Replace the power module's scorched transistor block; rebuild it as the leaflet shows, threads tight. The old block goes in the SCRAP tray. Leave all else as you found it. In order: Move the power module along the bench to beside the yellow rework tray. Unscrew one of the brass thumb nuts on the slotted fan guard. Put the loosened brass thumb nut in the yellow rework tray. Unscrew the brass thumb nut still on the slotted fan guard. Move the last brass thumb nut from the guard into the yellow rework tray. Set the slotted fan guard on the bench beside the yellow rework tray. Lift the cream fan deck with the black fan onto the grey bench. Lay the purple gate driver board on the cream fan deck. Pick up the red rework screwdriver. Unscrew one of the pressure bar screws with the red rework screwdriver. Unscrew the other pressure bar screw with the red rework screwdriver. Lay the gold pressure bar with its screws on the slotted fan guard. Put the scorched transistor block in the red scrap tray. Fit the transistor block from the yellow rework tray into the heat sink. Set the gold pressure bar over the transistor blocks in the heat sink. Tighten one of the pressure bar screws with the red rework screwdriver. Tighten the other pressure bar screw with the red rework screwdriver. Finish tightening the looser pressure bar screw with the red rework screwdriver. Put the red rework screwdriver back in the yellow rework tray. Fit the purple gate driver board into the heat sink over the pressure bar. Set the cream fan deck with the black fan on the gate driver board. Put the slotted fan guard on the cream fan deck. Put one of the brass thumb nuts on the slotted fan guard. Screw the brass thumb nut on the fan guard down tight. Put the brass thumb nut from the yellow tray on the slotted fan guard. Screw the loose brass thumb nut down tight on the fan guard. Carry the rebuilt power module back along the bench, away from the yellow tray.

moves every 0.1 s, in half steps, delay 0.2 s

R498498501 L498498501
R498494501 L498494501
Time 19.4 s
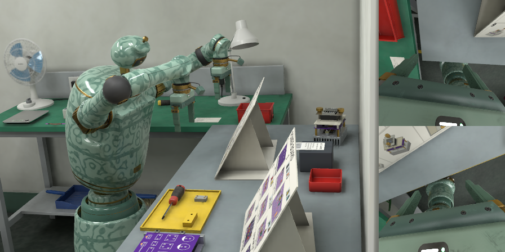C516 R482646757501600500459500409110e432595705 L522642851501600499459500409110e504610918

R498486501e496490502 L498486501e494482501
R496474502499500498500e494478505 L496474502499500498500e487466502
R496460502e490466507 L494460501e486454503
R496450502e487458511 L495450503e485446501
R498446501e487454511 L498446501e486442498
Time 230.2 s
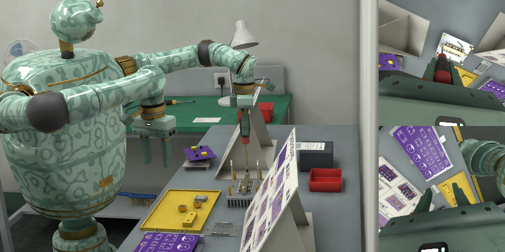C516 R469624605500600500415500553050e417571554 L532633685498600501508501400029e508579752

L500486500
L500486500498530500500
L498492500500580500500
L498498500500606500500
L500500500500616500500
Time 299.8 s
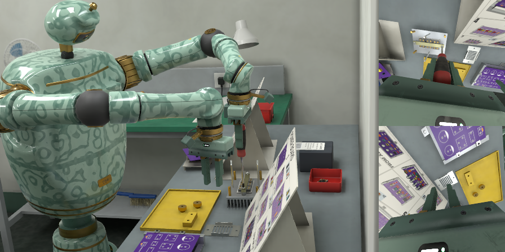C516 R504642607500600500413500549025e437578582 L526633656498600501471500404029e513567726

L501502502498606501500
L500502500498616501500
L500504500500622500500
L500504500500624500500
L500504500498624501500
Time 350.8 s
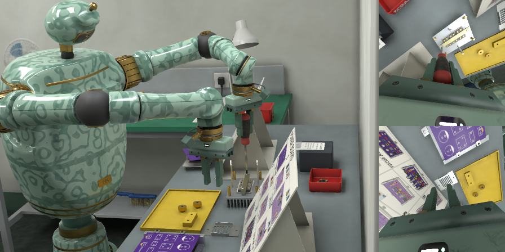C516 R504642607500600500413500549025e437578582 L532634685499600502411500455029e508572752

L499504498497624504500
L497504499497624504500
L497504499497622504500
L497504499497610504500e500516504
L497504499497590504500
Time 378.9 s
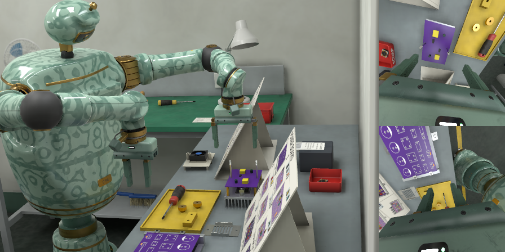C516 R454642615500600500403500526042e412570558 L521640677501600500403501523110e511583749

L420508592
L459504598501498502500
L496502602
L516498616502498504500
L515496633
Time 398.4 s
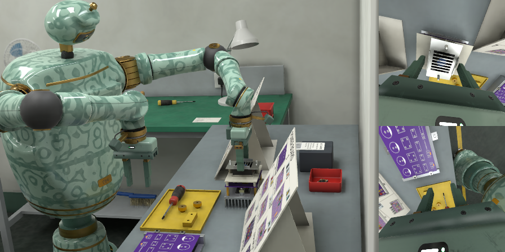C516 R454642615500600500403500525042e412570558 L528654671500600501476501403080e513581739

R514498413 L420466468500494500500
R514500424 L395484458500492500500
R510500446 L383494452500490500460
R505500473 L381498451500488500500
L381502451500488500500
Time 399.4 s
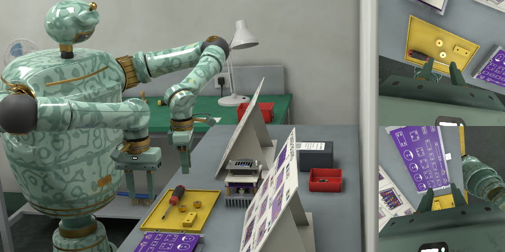C516 R458642594500600500403500526042e402570552 L483650652501600500490500401040e514571716

L494594501
L498566501
L500542500499500498500
L500520500
L500508500
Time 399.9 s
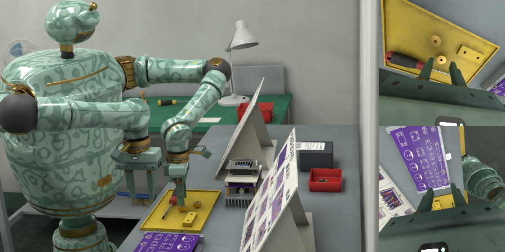C516 R458642594500600500403500526042e402570552 L479673651500600500491500400040e514587708

hold
hold
L497510504
L495520504
L497524504
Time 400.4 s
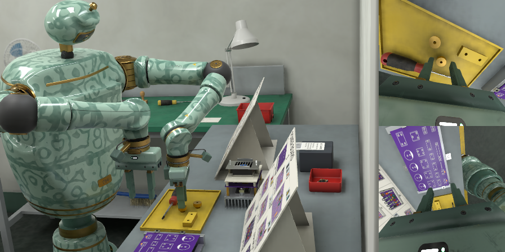C516 R458642594500600500403500526042e402570552 L479675651500600500491500400040e514589707

L498520501
L498512501
L500504500
hold
hold
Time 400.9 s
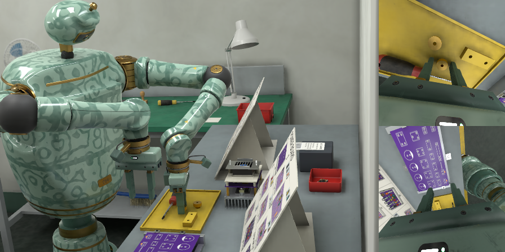C516 R458642594500600500403500526042e402570552 L479680652500600500491500400040e513593707

L500498500500500500460
hold
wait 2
L498496501
L498472501
L500446500
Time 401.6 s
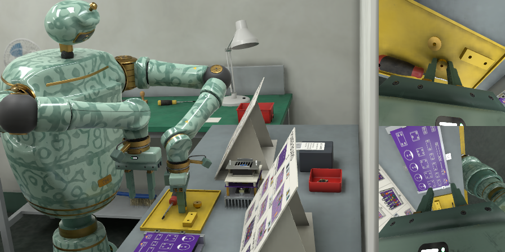C516 R458642594500600500403500526042e402570552 L479680652500600500491500400025e513593707

L500424500
L500414500
L503410501
L505410502501498502500
L521414506
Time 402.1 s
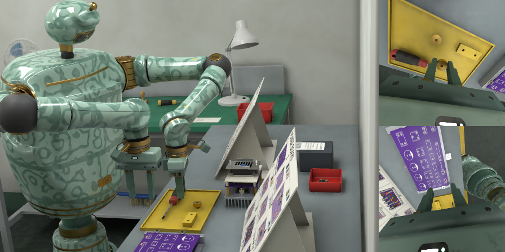C516 R458642594500600500403500526042e402570552 L479666652500600499490500400025e514582709

L539420512500496500500
L568436520500494500500
L593454526502494499500
L609476532503492501500
L615492535502492499500
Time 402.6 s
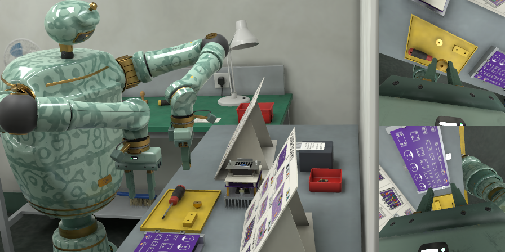C516 R458642594500600500403500526042e402570552 L487645654500600499493499400025e514568719

L618500536500492500500
L618502536500490500500
L615502535500490500500
L612502534501492497500
L594508528501494497500
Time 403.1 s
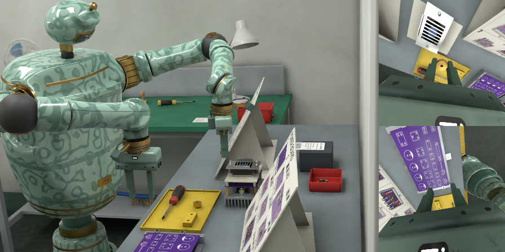C516 R458642594500600500403500526042e401570552 L517642663499600500501500400025e513571733

L568518520501494497500
L537526511
L512526503
L500516500
hold
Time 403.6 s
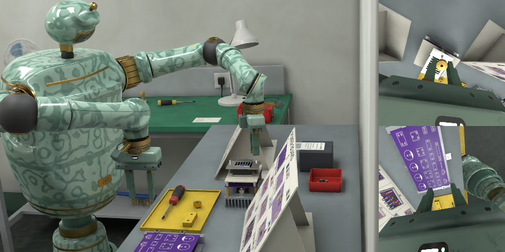C516 R458642594500600500403500526042e402570552 L538645669499600500506500400025e514575735

hold
hold
hold
L499502498
L499506498
L499508498
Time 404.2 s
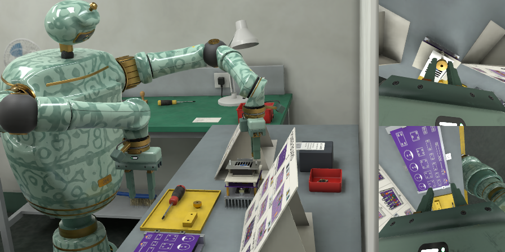C516 R458642594500600500403500526042e402570552 L539648669500600500506500400025e514577735

L500506500
L500506500
L500506500
L498506501
hold
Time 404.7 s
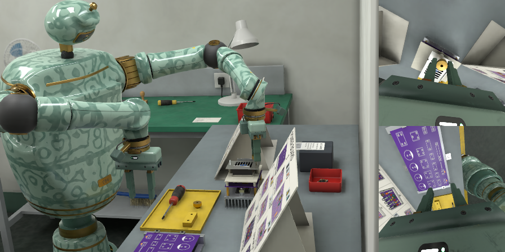C516 R458642594500600500403500526042e402570552 L539649669500600500506500400025e514577735

hold
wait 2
L500504500
L500508500
L498510501
L498510501500508500500
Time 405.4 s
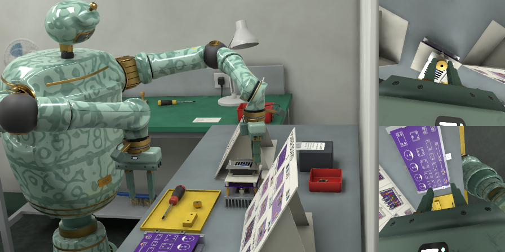C516 R458642594500600500403500526042e402570552 L539651669500600500506500400025e514578735

L499506498498548501500
L497504499498592501500
L497504499498614501500
L497504499499620503500
L497504499499622503500
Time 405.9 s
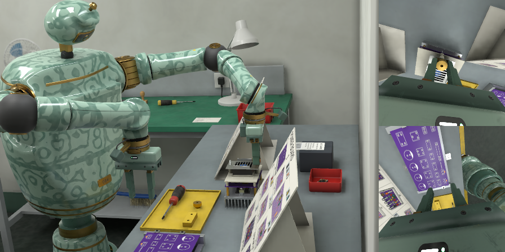C516 R458642594500600500403500526042e402570552 L539652669500600500474500403025e514581735

L497504499499622503500
L497504499499622503500
L497504499499620503500
L498504501499620503500
L498504501499620503500e499514503
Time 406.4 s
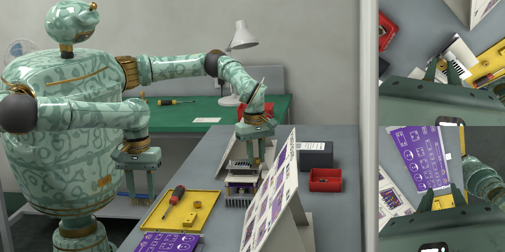C516 R458642594500600500403500526042e402570552 L539652668501600500403501477025e514586736

L498504501499622503500
L498504501500622504500
L498504501500620504500
L498504501499620503500
L498504501501620502500
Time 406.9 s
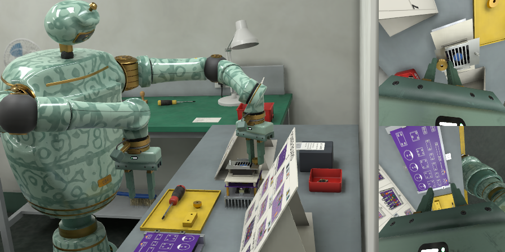C516 R458642594500600500403500526042e402570552 L538652668501600500434501576025e514591737

L498504501501622502500
L500504500499622503500
L500504500499620503500
L500504500499620503500e497514499
L500504500499620503500
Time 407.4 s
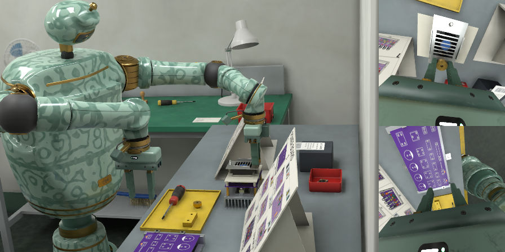C516 R458642594500600500403500526042e402570552 L538652669500600500536500593025e513596737

L500504500499622503500
L500504500499614503500
L500504500499572503500
L499504498498530501500
hold
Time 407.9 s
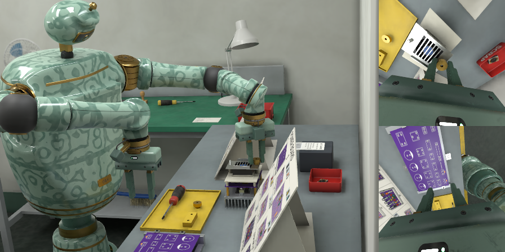C516 R458642594500600500403500526042e402570552 L539652669500600500599500514025e513600737

hold
L500504500501500502510
L499504498
L499502498500492500500
L498498501499450498500
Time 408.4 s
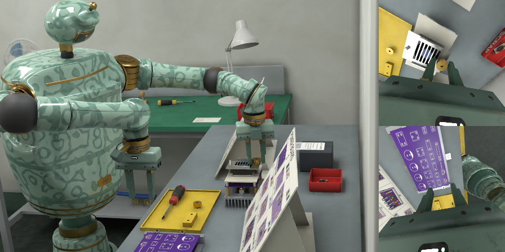C516 R458642594500600500403500526042e402570552 L539653669500600500600500501035e512600736

L498498501499406498500
L498498501499382498500
L500498500502378499500
L500498500502378499500
L500498500502378499500
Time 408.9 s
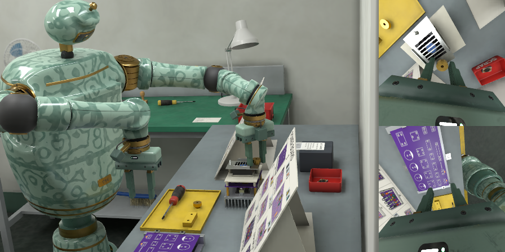C516 R458642594500600500403500526042e402570552 L538653668500600500584500555035e513599737

L498498501501376497500e503478501
L498498501501378497500
L498498501501378497500
L498498501500376500500
L500498500500376500500
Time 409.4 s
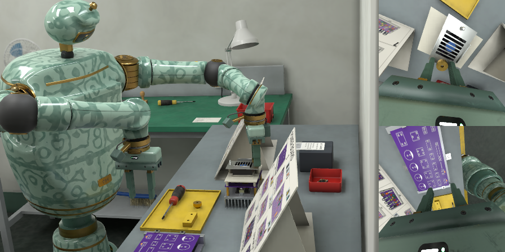C516 R458642594500600500403500526042e402570552 L539653668500600500489500599035e514593737

L500500500502378499500
L500498500502378499500e503476496
L498498501501378497500
L498498501501378497500
L498498501502378499500
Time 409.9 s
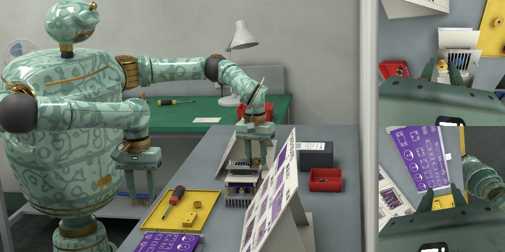C516 R458642594500600500403500526042e402570552 L539653668500600500406500534035e514589736

L500498500500378500500
L500498500499378498500
L498498501501376497500
L498498501502376499500e500472491
L500498500500378500500
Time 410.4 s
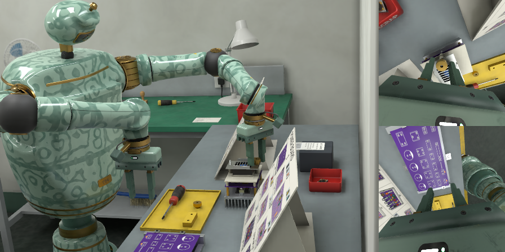C516 R458642594500600500403500526042e402570552 L539653668500600500428500431035e514584736

L500498500500378500500
L498500501502376499500
L498498501501378497500
L497498499501378497500
L498498501500386500500
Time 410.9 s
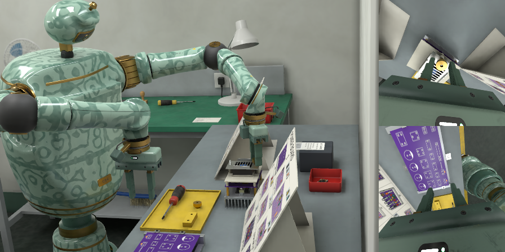C516 R458642594500600500403500526042e402570552 L539653669500600500530500405035e514578734

L500498500500426500500
L500498500500470500465
hold
hold
hold
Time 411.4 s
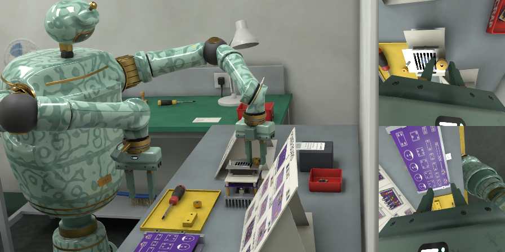C516 R458642594500600500403500526042e402570552 L538652668500600500588500453025e514574733

L500498500500510500500
L498500501500548500500
L500500500500590500500
L500500500498614501500
L500500500498618501500
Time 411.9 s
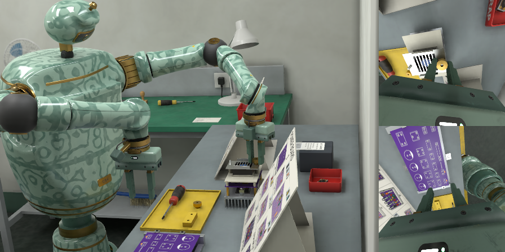C516 R458642594500600500403500526042e402570552 L538652668500600500576500435024e514575733

L500500500498616501500e501516506
L500500500498616501500
L500500500499618503500
L500500500499618503500
L500500500498618501500
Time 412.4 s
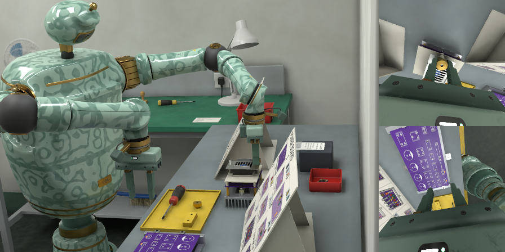C516 R458642594500600500403500526042e402570552 L538652669500600500480500402024e514580735

L499500498498618501500
L499500498498616501500
L499500498499616503500
L499500498499618503500e500512500
L499500498499618503500
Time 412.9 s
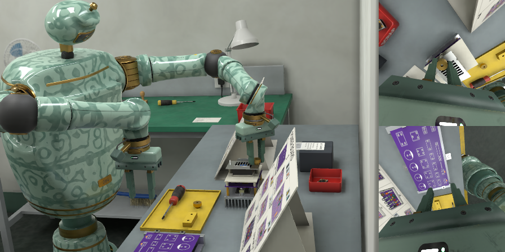C516 R458642594500600500403500526042e402570552 L539652669500600500405500470024e514586736

L497500499498618501500
L497500499499616503500
L497500499499618503500
L497500499499618503500
L497500499499618503500
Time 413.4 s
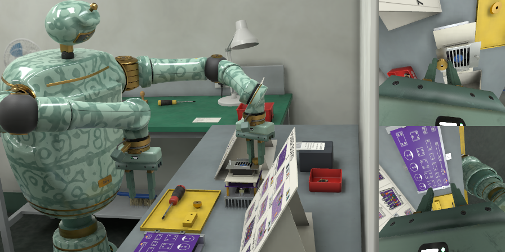C516 R458642594500600500403500526042e402570552 L539652669500600500427500569023e514590737

L497500499499618503500
L497500499499618503500
L497500499499618503500e497512499
L497500499499618503500
L497500499499618503500
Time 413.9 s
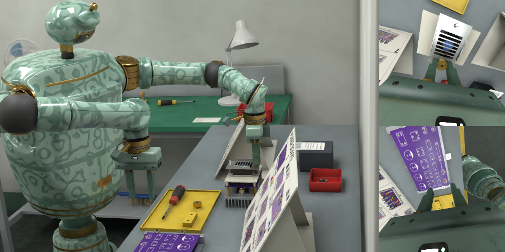C516 R458642594500600500403500526042e402570552 L539653669500600500525500597023e514595737

L497500499499618503500
L497500499499616503500
L497500499499616503500
L498500501499610503500
L498500501499572503500
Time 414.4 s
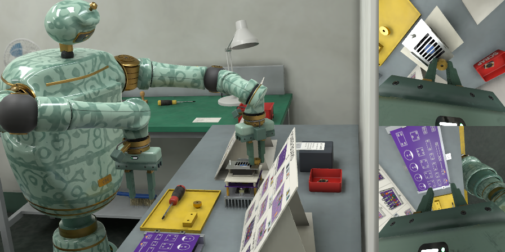C516 R458642594500600500403500526042e402570552 L539653669501600500597499526023e513599736

hold
hold
hold
L498500501499500503512
hold
L498500501501500502500
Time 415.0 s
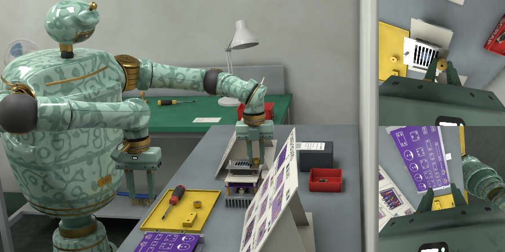C516 R458642594500600500403500526042e402570552 L539653669501600500599499484023e512602737

hold
L500498500500474500500
L500498500500426500500
L500498500502390499500
L498500501502378499500
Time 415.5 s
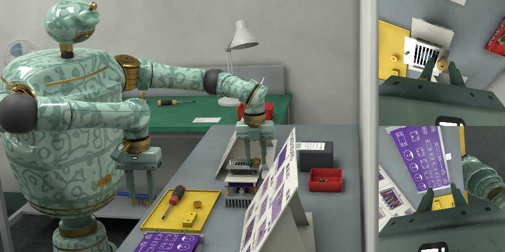C516 R458642594500600500403500526042e402570552 L538653668500600500599500490035e512602736

L498498501501378497500e504476503
L498498501501378497500
L500498500501378497500
L500500500502376499500
L500498500500378500500
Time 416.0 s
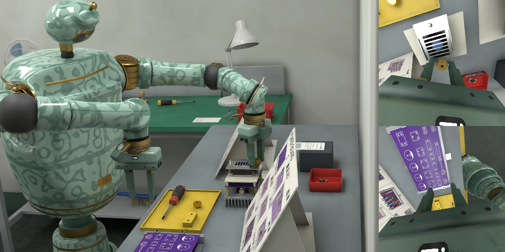C516 R458642594500600500403500526042e402570552 L538653668500600500558500581035e513596737

L498498501499378498500
L498498501501378497500
L498500501502378499500
L500500500502378499500e503476496
L500498500502376499500
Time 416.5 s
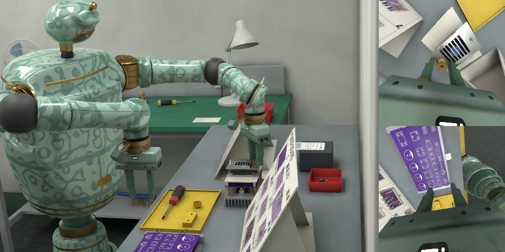C516 R458642594500600500403500526042e402570552 L539653669500600500453500588035e514592737

L500498500502378499500
L498498501501378497500
L498498501501378497500
L498498501500378500500
L498500501500378500500
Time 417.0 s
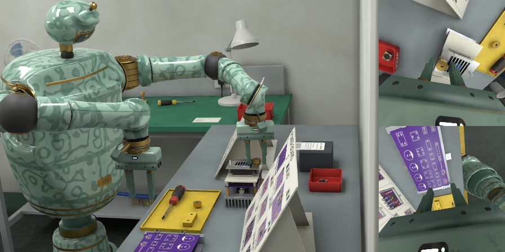C516 R458642594500600500403500526042e402570552 L539653668500600500400500497035e514587736

L500500500502378499500
L500498500501376497500e501474493
L498498501501376497500
L498498501499378498500
L498498501500378500500
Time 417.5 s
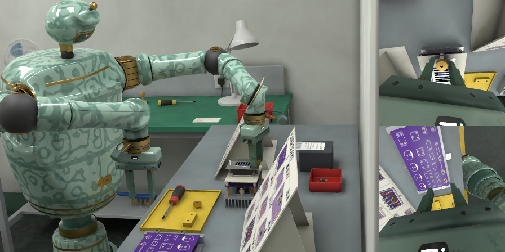C516 R458642594500600500403500526042e402570552 L539653668500600500459500409035e514582735

L500498500500378500500
L500498500502378499500
L498498501502404499500
L498498501499452498500
L498500501500486500465
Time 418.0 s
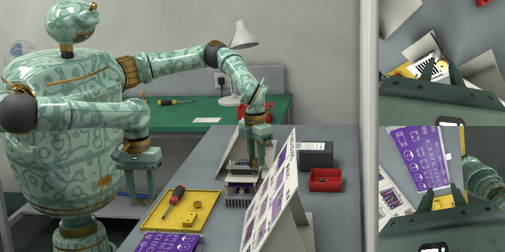C516 R458642594500600500403500526042e402570552 L539653669500600500563500422035e514577734

hold
hold
hold
L500500500500528500500
L500500500500574500500
